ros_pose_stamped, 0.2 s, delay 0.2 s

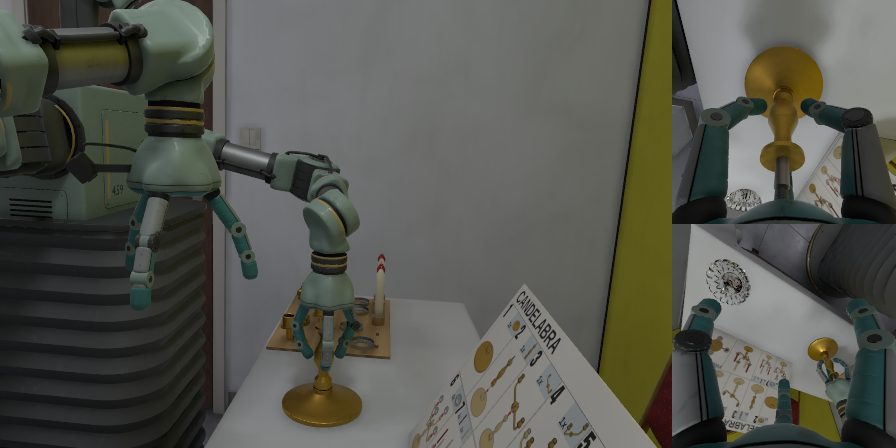R 329 -329 309, 0 0 -100, 0 100 0, 142, tips 0 -82 147, 71 41 147, -71 41 147. L 467 -41 96, -1 0 -100, 77 64 0, 44, tips 0 30 146, 26 -15 147, -26 -15 146. Base. Camera 551 -845 464, -9 98 -17, 99 10 4
right_pose: {position: {x: 0.3291, y: -0.3292, z: 0.3087}, orientation: {x: 0.000, y: -1.000, z: 0.000, w: 0.001}}
right_gripper: {position: 0.1421}
right_thumb: {thumb_x: 0.0000, thumb_y: -0.0818, thumb_z: 0.1467}
right_index: {index_x: 0.0707, index_y: 0.0408, index_z: 0.1467}
right_middle: {middle_x: -0.0707, middle_y: 0.0408, middle_z: 0.1467}
left_pose: {position: {x: 0.4665, y: -0.0412, z: 0.0960}, orientation: {x: -0.423, y: -0.906, z: 0.000, w: 0.003}}
left_gripper: {position: 0.0444}
left_thumb: {thumb_x: 0.0000, thumb_y: 0.0303, thumb_z: 0.1464}
left_index: {index_x: 0.0262, index_y: -0.0153, index_z: 0.1466}
left_middle: {middle_x: -0.0260, middle_y: -0.0149, middle_z: 0.1465}
base: {forward: 0.0000, left: 0.0000, turn_left: 0.000}

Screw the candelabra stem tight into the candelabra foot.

right_pose: {position: {x: 0.3291, y: -0.3292, z: 0.3086}, orientation: {x: 0.000, y: -1.000, z: 0.000, w: 0.001}}
left_pose: {position: {x: 0.4666, y: -0.0413, z: 0.0962}, orientation: {x: -0.423, y: -0.906, z: 0.000, w: 0.003}}
left_gripper: {position: 0.0300}
left_thumb: {thumb_x: 0.0000, thumb_y: 0.0226, thumb_z: 0.1464}
left_index: {index_x: 0.0186, index_y: -0.0114, index_z: 0.1467}
left_middle: {middle_x: -0.0195, middle_y: -0.0115, middle_z: 0.1465}
base: {forward: 0.0001, left: -0.0001, turn_left: 0.000}
